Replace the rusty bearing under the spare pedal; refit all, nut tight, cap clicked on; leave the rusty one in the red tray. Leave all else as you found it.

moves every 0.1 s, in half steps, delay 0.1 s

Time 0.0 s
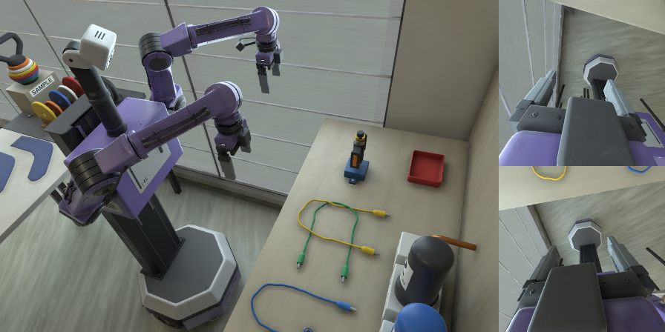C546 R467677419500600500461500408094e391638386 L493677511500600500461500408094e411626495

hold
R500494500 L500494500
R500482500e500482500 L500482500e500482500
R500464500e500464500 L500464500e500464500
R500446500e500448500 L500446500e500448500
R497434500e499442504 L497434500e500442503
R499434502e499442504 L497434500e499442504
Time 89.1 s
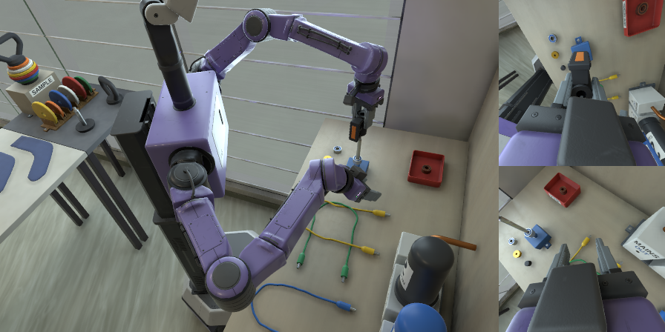C546 R556706410564571530543500409052e465673331 L559690461500600500560500420035e491624509

L499536502e508510506
L500540500
L500544500
L500554500
L500564500
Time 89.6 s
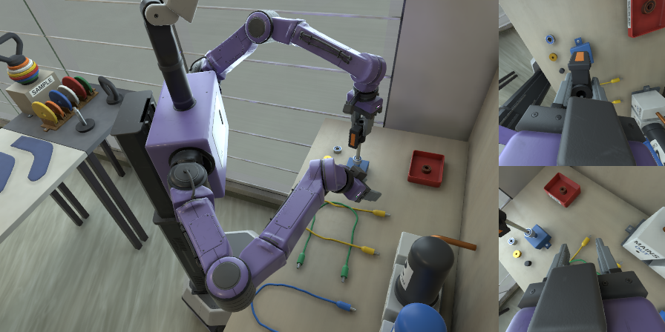C546 R556706410564571530543500409052e465673331 L559699462500600500560500420035e493626509

L499576502
L499578502
L499574502
L499564502
L500548500
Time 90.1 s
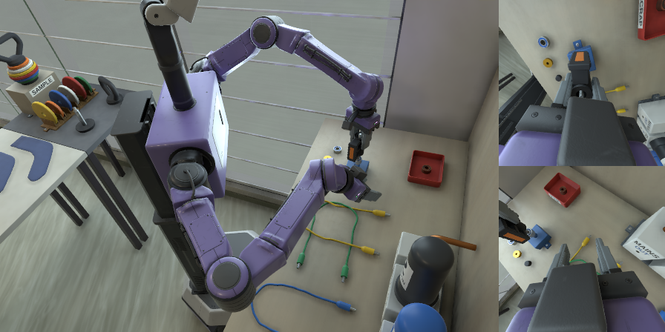C546 R556706410564571530543500409052e465673331 L559714462500600500560500420035e496630508

L500536500
L500520500
hold
hold
hold
hold
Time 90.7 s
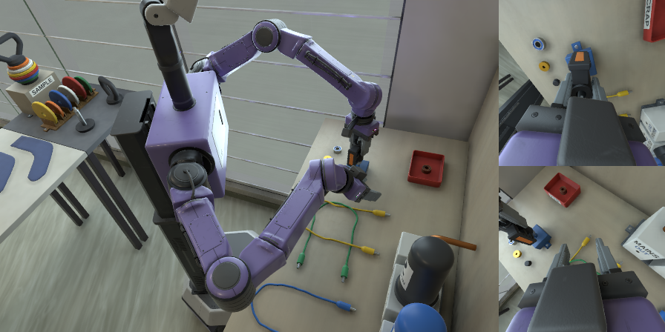C546 R556706410564571530543500409052e465673331 L559719462500600500560500420035e497632508

L497502500499500502517
hold
L500502500
hold
L500492500e500500506
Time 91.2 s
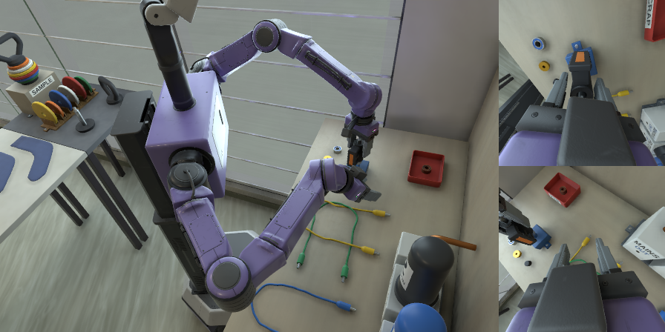C546 R556706410564571530543500409052e465673331 L559719462500600500560500420052e497632508

L500476500e496492507
L500452500e492484509
L500428500e485474508
L499410502e481470507
L499400502e479470506
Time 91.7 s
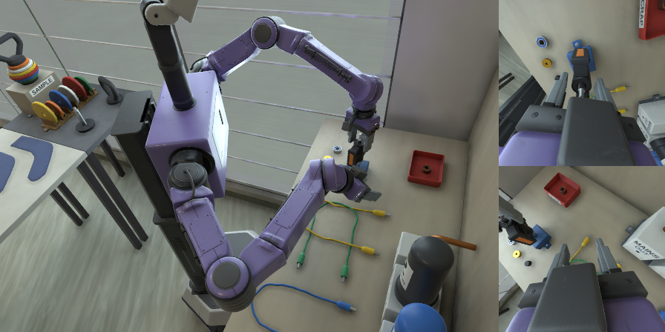C546 R556706410564571530543500409052e465673331 L559709462500600500560500420052e495629509

L490406518500500500503e473462519
L476424550e465450547
L460452587e458442574
L451482613500502500500e452444593
L448522616e460460592
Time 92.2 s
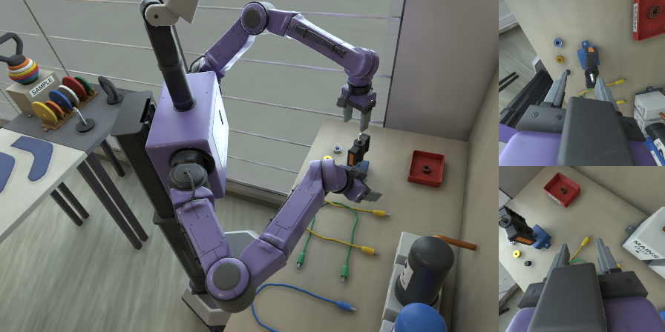C546 R556706410564571530543500410052e465673331 L554695473501600500560499420055e487619520

L454564603502504501500e475482579
L465602578e499504554
L478624550e519524530
L488638529
L493644515500502500500
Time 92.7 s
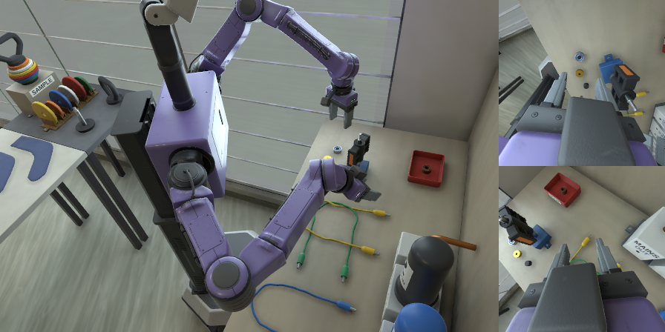C546 R556706410564571530543500410052e465673331 L548714488500600500559500419055e487619531

L495636506
L499622502
L500590500500502500500e534542487
L500554500e522528495
hold
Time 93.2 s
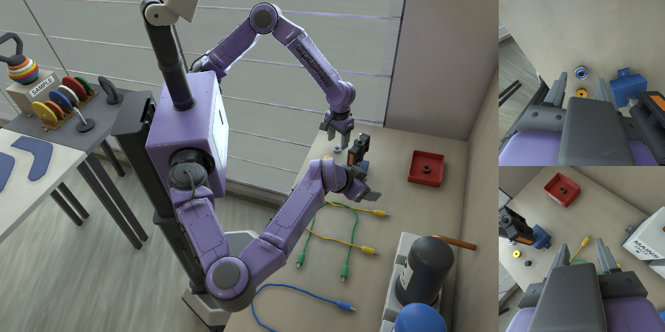C546 R556706410564571530543500409052e465673331 L547737489499600500558501418055e495629527

hold
hold
hold
hold
hold
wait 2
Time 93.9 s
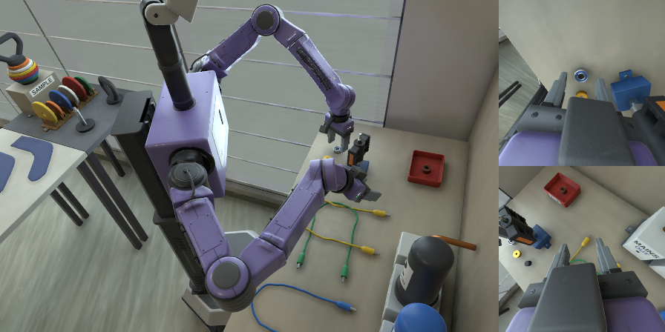C546 R556706410564571530543500409052e465673331 L547738489500600500558500418055e496629527

L500510500500500500489
L499522502
L499534502
L499534502
L499526502
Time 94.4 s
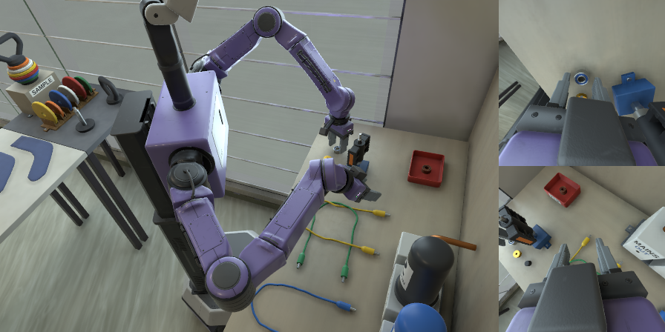C546 R556706410564571530543500409052e465673331 L547742489499600500558500418044e497631527

hold
hold
L500500500500500500466
L500500500
hold
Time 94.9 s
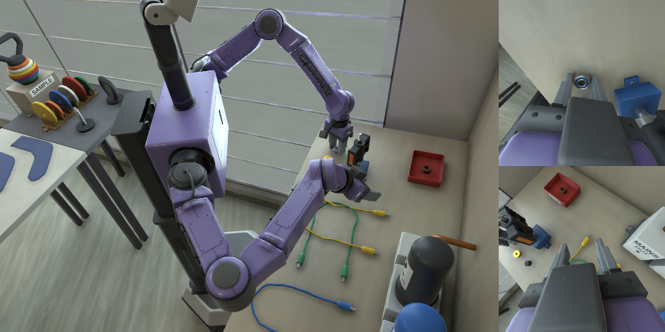C546 R556706410564571530543500409052e465673331 L547744489500600500557500418028e498632526

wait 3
L500472500500508500500
L500442500500518500500
L500406500500528500500e467460532
L498384499500534500500e461456540
L500370500500538500500e458456540
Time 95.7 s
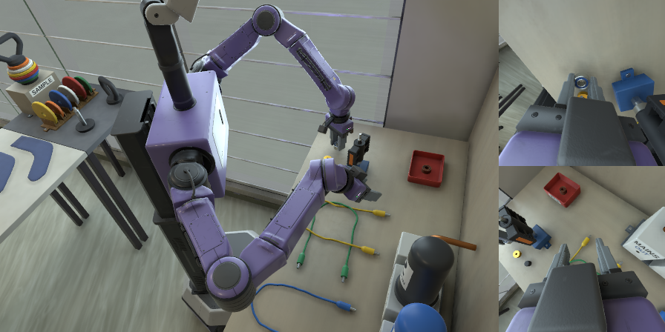C546 R556706410564571530543500410052e465673331 L547734489500600500549500413028e493627530

L501366498500540500500e459460536
L504370493500544500500e464466527
L505376485500544500500e472474518
L511386475500544500500e483484504
L516400463500544500500e496492489
